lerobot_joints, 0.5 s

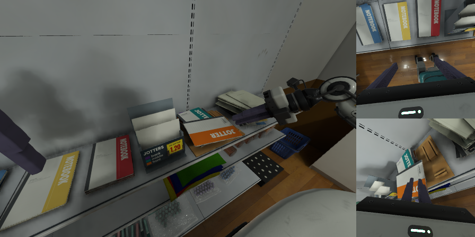R joints 127 120 -104 119 -72 72 43, 380 -440 123, 64 40 -66, -39 -57 -72, 16. L joints 149 39 -109 107 -43 98 -117, 334 166 263, 0 0 -100, 0 -100 0, 128. Torso joints 392. Base. Head -28 36. Camera 147 -41 417, 71 -38 -59, -47 -88 0
{"right_j1.pos": 126.7, "right_j2.pos": 120.1, "right_j3.pos": -103.7, "right_j4.pos": 118.7, "right_j5.pos": -71.9, "right_j6.pos": 72.4, "right_j7.pos": 42.9, "right_grip.pos": 12, "left_j1.pos": 148.5, "left_j2.pos": 39.3, "left_j3.pos": -109.3, "left_j4.pos": 106.8, "left_j5.pos": -42.5, "left_j6.pos": 97.5, "left_j7.pos": -117.2, "left_grip.pos": 100, "t1.pos": 392.2, "forward.pos": 0.0, "left.pos": 0.0, "turn_left.pos": 0.0, "pan.pos": -27.9, "tilt.pos": 36.2}

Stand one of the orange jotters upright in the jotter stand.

{"right_j1.pos": 130.0, "right_j2.pos": 145.9, "right_j3.pos": -116.2, "right_j4.pos": 117.5, "right_j5.pos": -56.9, "right_j6.pos": 53.3, "right_j7.pos": 21.6, "right_grip.pos": 12, "left_j1.pos": 148.5, "left_j2.pos": 39.3, "left_j3.pos": -109.4, "left_j4.pos": 107.0, "left_j5.pos": -42.6, "left_j6.pos": 97.4, "left_j7.pos": -117.1, "left_grip.pos": 100, "t1.pos": 392.8, "forward.pos": -0.1, "left.pos": 0.0, "turn_left.pos": 0.0, "pan.pos": -27.8, "tilt.pos": 36.3}
